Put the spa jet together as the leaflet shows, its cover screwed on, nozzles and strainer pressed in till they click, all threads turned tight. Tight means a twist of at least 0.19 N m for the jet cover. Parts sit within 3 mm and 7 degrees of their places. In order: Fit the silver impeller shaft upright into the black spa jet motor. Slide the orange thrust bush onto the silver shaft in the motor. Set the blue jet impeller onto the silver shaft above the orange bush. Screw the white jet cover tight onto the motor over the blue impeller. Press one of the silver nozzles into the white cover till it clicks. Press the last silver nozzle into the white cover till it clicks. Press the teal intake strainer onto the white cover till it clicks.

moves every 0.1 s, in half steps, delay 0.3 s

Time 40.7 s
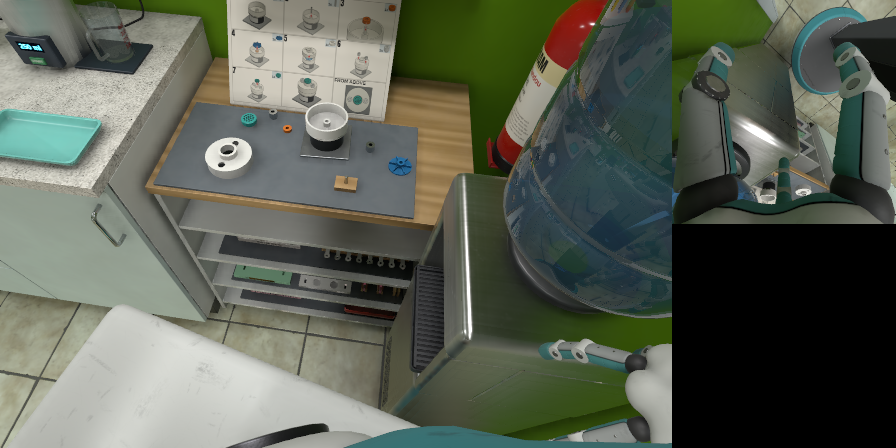C556 R574609261500600500407500536158t500410647i585472647m553573647r447573647l415472647e519463245

hold
B500504500
B498515500
B497528500
B496540500
B495547500
B494549500
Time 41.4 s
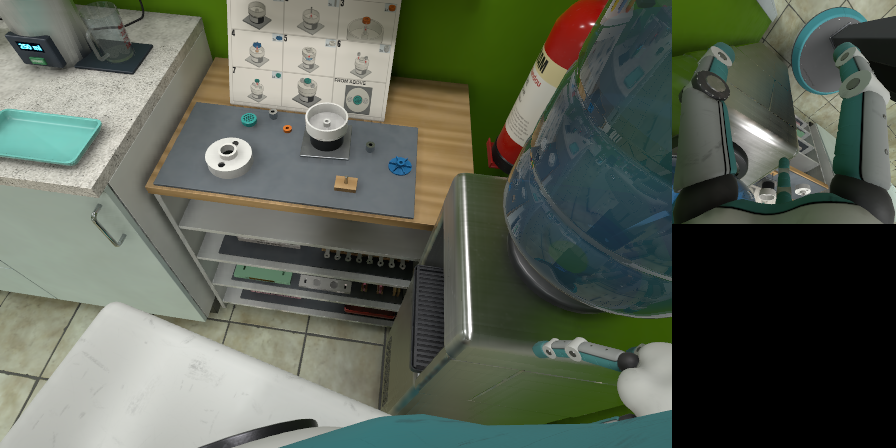C556 R571610262499600500407499536158t500410647i585472647m553573647r447573647l415472647e516463245

B495546500
R503500497 B496539500
B497528500
B498515500
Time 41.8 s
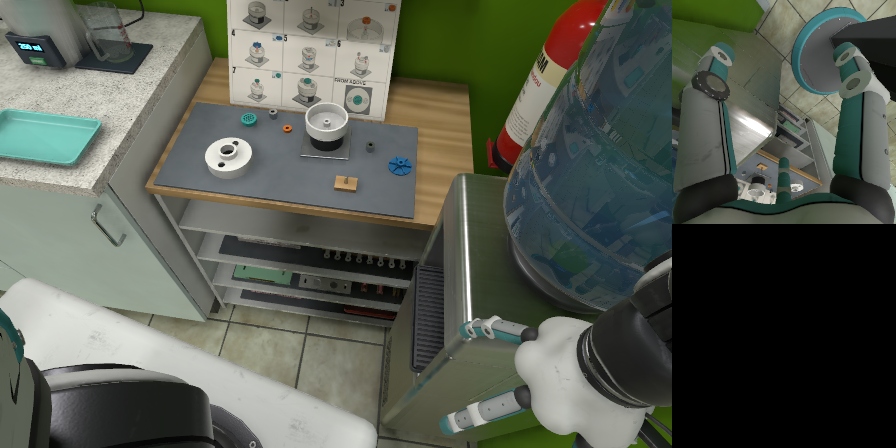C556 R549609268500600500407500536158t500410647i585472647m553573647r447573647l415472647e497462250

B503507500
B511510500
B521520500
B530531500
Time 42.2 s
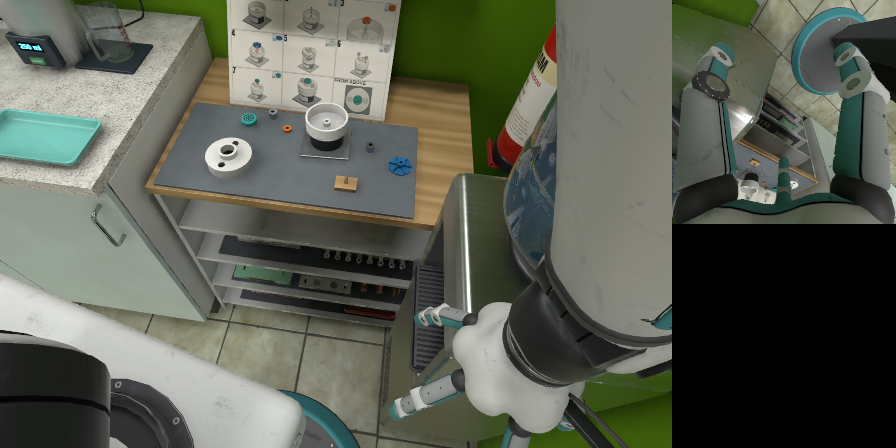C556 R539609271500600500407500536158t500410647i585472647m553573647r447573647l415472647e485463254

B536538500
B539541500
B539541500
B536538500
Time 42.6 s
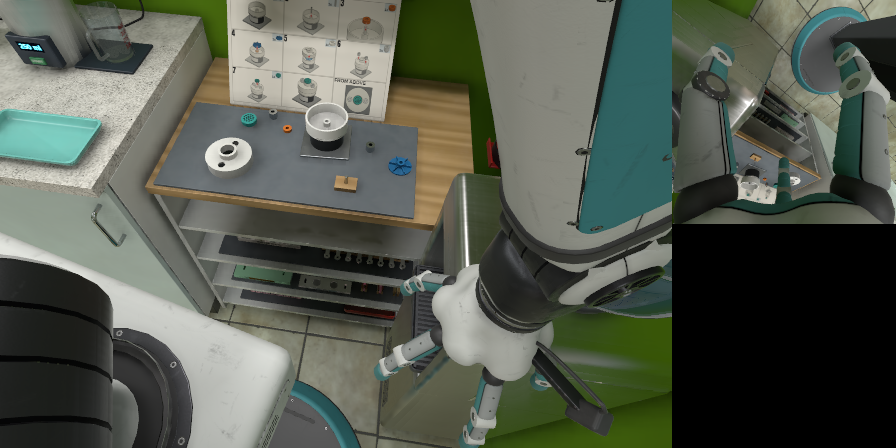C556 R534609283500600500407500536158t500410647i585472647m553573647r447573647l415472647e480462264

B530531500
B521522500
B511512500
hold
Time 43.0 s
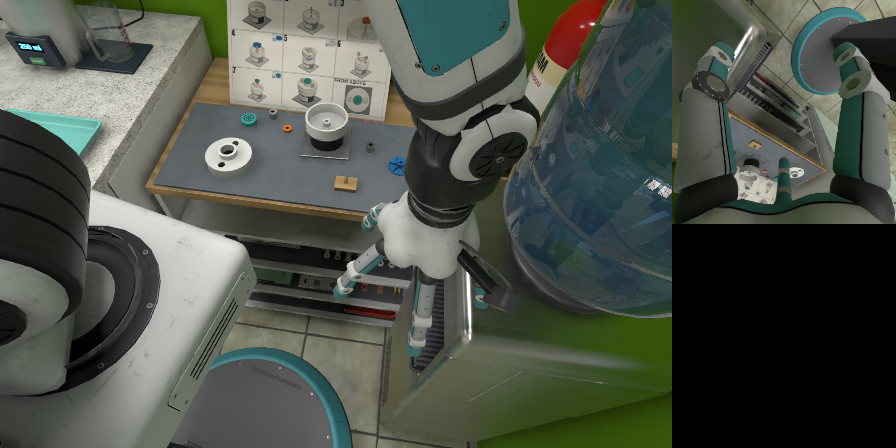C556 R522609308500600500407500536158t500410647i585472647m553573647r447573647l415472647e468462291

hold
hold
hold
hold
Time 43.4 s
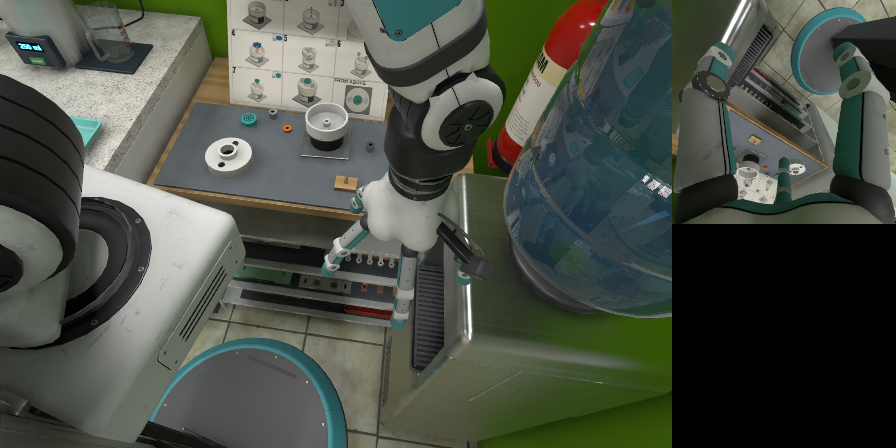C556 R521609311500600500407500536158t500410647i585472647m553573647r447573647l415472647e466462294

hold
hold
hold
Ri502500499l498500499
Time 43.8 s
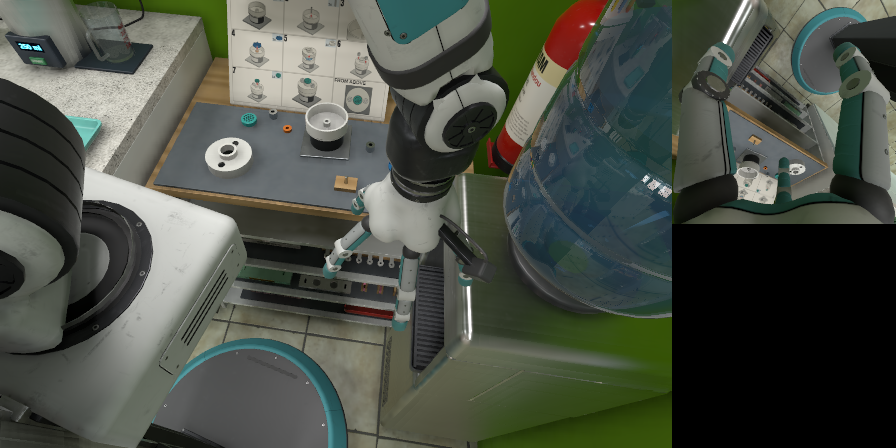C556 R521609311500600500407500536158t500410647i585472647m553573647r447573647l415472647e466463294

Ri509497496l491497496
Ri513496493l487496493
Ri516495490l484495490
Ri513496492l487496492
Ri512496491l488496491
Ri509497493l491497493
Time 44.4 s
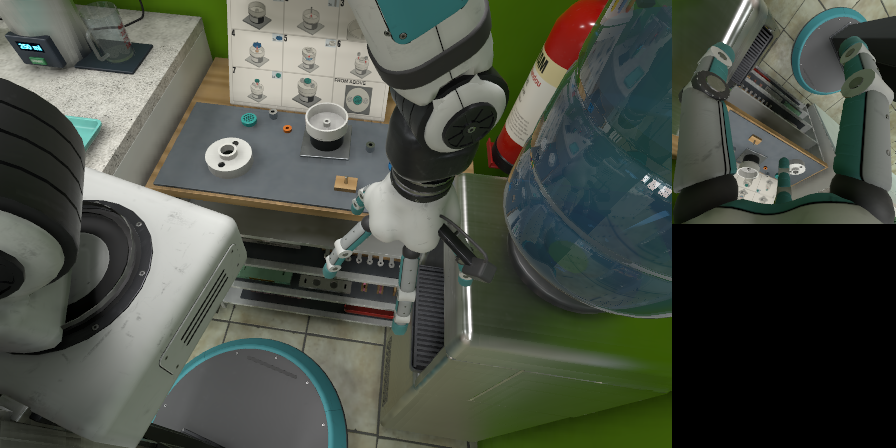C556 R521609311500600500407500536158t500410647i593470643m553573647r447573647l407470643e466462294

Ri507497494l493497494
hold
R499500504t500503500i502499498m498497500r502497500l498499498
R498500511t500507500m496494500r504494500
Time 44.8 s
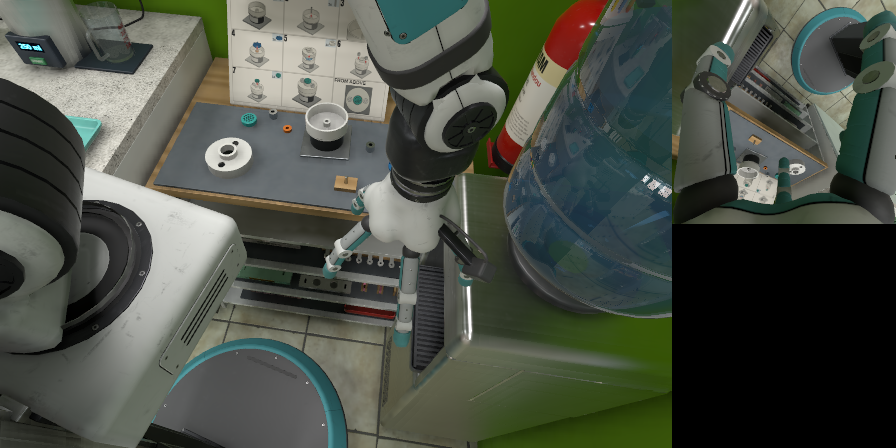C556 R521609311500600500407500536158t500410647i608465633m553573647r447573647l392465633e466462294

R496502518500502500500t500510500m495492500r505492500
R495504527t500510500m494492500r506492500
R493506545500504500500t500509500m494492500r506492500
R490510565500506500500t500507500m494492500r506492500
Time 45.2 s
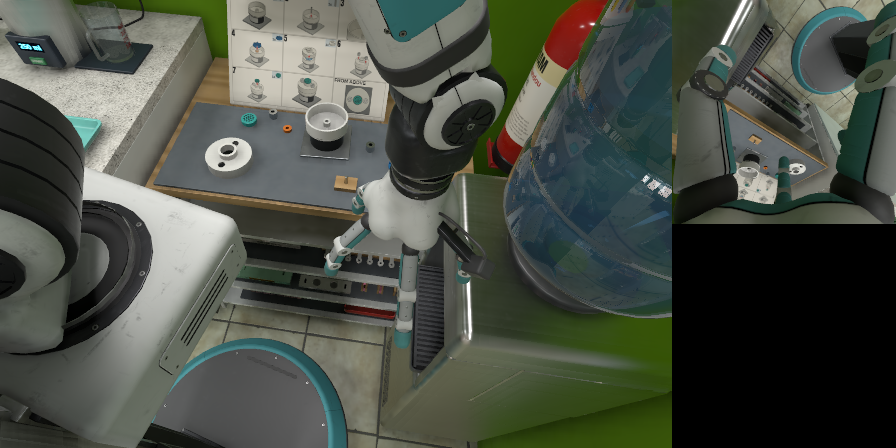C556 R520609312500600500407500536156t500414647i612463629m550569647r450569647l388463629e466463295

R488512583500508500500t500505500m494491500r506491500
R488516594502510499500t500505500m494491500r506491500
R485518599502512499500t500506500m493491500r507491500
R486520601503514501500t500507500m493491500r507491500
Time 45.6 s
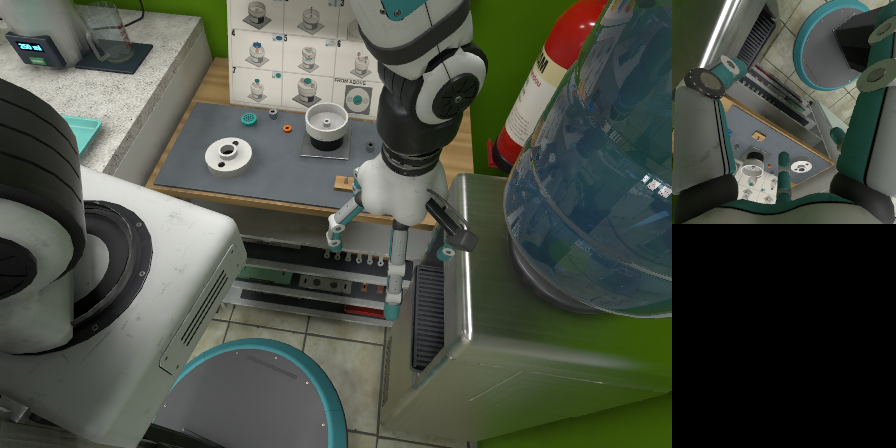C556 R518611325500600499408500540128t500427647i613463629m542558647r458558647l387463629e469464301

R486524601503514501500t500508500m493491500r507491500
R487526598502514499500t500508500m493491500r507491500
R486530597502514499500t500508500m493491500r507491500
R486536595503514501500t500508500m493491497r507491497
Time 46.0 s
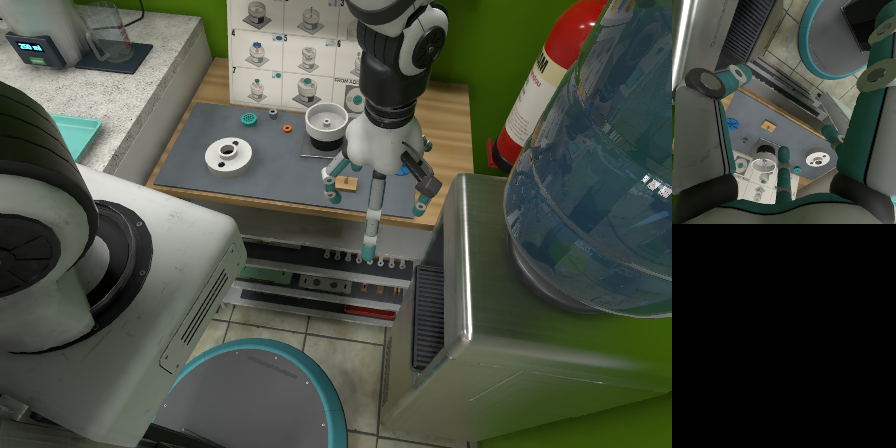C556 R516615344500600499412500547108t500433647i613463629m535548647r465548647l387463629e472467310

R486544590503514501500t500509500m493491493r507491493
R487550588502514499500t500510499m493491489r507491489
R489560581502514499500t500510499m494491489r506491489
R489570570502512499500t500510495m494492493r506492493
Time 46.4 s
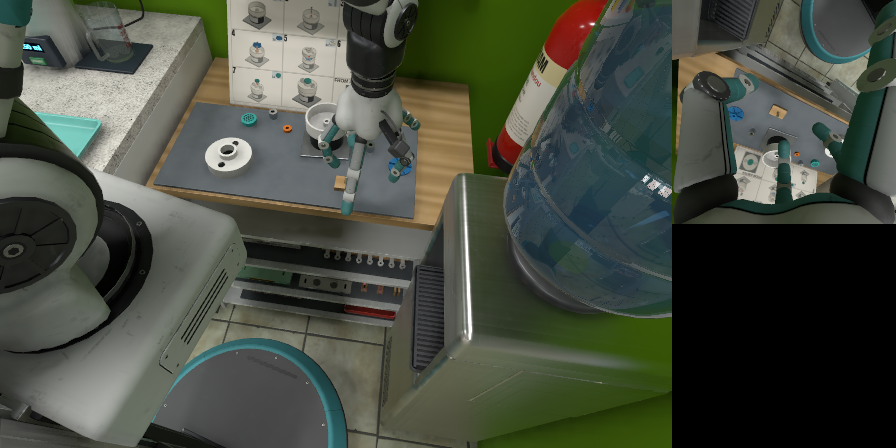C556 R512622366500600499418500557083t500444647i613463629m527537646r473537646l387463629e475475325

R493574556502508499500t500511491m494492496r506492496
R494576541t500511489m494492499r506492499
R497570527t500510491m497495499r503495499
R499560515t500510495m497495500r503495500
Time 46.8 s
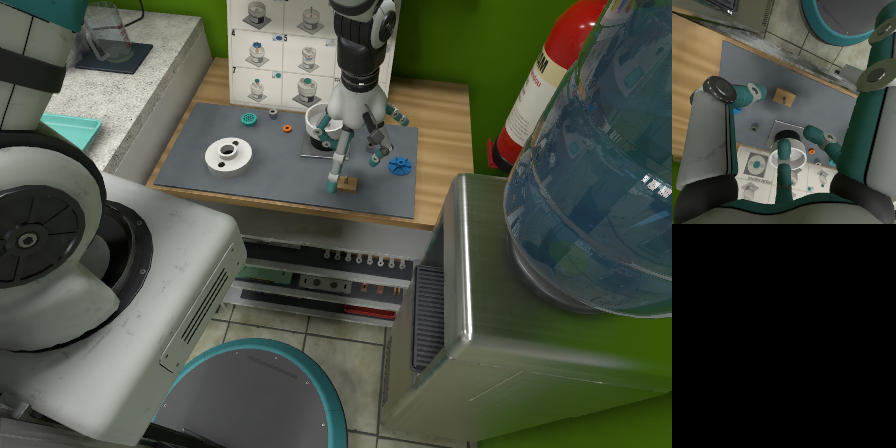C556 R510636384500600499424501565055t500456645i613463629m518526634r482526634l387463629e479487340

R499546504t500508498
R500534500t500507499
R499524498t500505500
R499518498t500501499
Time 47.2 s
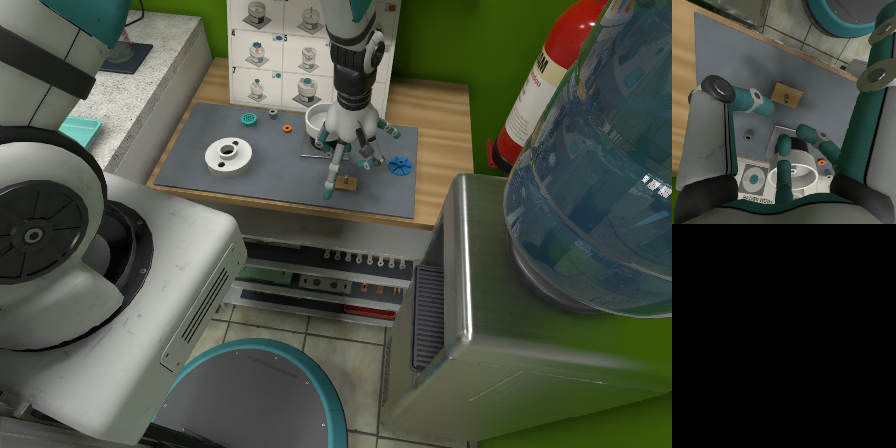C556 R509652392500600499425501566034t500470633i613463629m513518633r487518633l387463629e482500350

R500510500t500502498i498501502m498498498r502498498l502501502
R499504498t500501500i500501500m500500499r500500499l500501500
Rm500499499r500500499
R501500497t500502499i498500502m499498499r501498499l502500501
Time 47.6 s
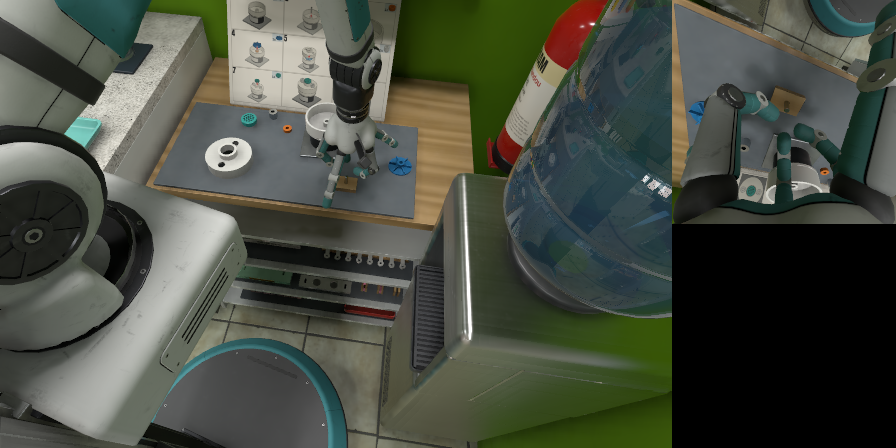C556 R508658392500600500425501566026t500477633i613463629m512516633r488516633l387463629e483505353

Rt500504497i495501504m498497498r502497498l505501504
Rt500504497i494502505m497497498r503496498l506502505
R499498498t500500502i502499498m501502502r499502502l498499499
Rl496499497
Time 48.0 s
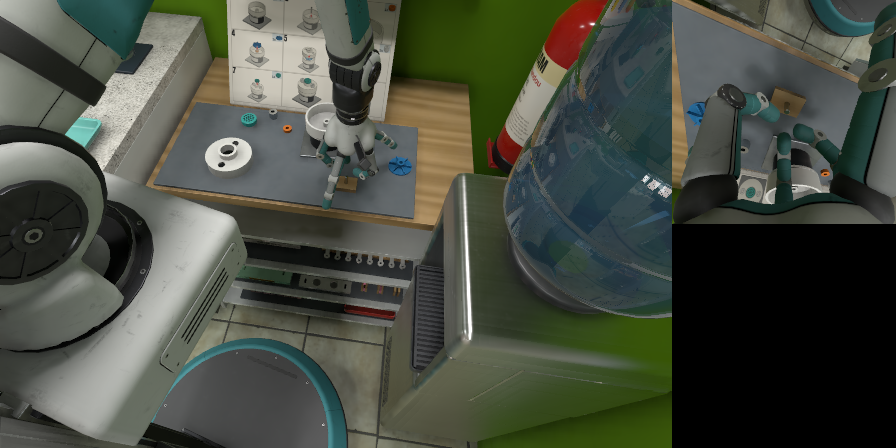C556 R509659392500600500425501566022t500479631i612464630m511514631r489515631l389464630e484505353

Rl496499496
R499496496
Ri501500499m501501500l497499497
Rl496499496
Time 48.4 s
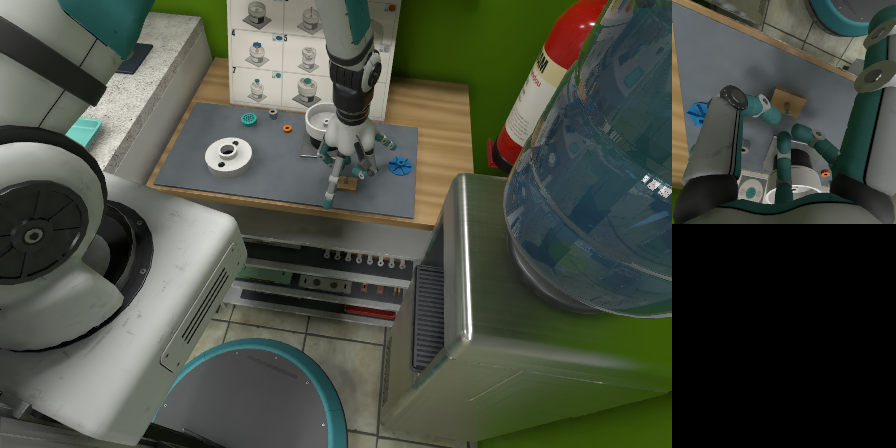C556 R508659392500600500425501566021t500481632i611464631m510515632r490515632l388464630e484505353

hold
Rl496499496
Rl498499498
R499506498501502502500
R497514497l497499497
R495522498
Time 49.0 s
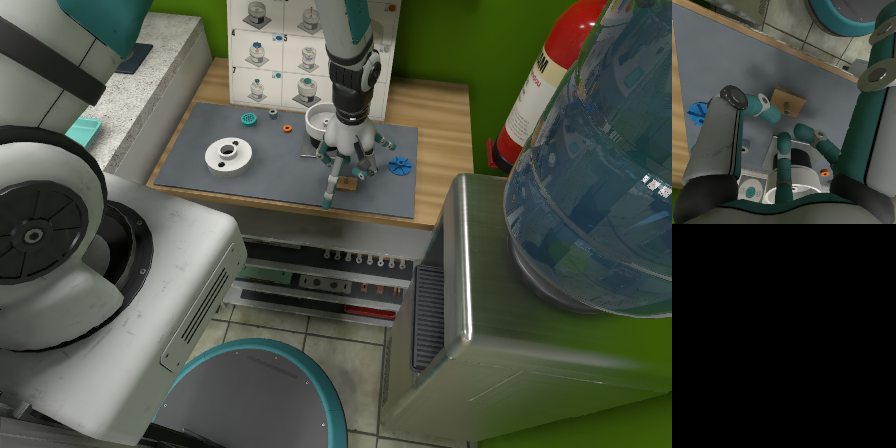C556 R508659392500600500425501566024t500480633i613463629m512516633r489516633l390465632e484505353

R496526499
R497528497l497499497
R499524498502500499500
R501518497
